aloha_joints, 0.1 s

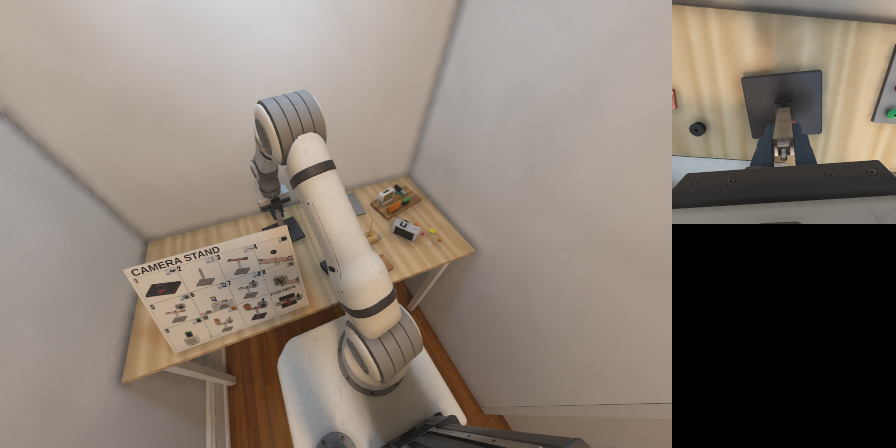R joints -10 41 96 0 42 3, 624 105 122, 2 1 -100, 13 -99 0, 20. Torso joints 507. Base. Camera -5 121 774, 59 -25 -77, -38 -92 0
[-0.182, 0.719, 1.681, 0.004, 0.726, 0.048, 0.18, 0.507, 0.000, 0.000, 0.000]

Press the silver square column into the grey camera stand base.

[-0.180, 0.724, 1.673, 0.010, 0.736, 0.041, 0.43, 0.507, 0.000, 0.000, 0.000]
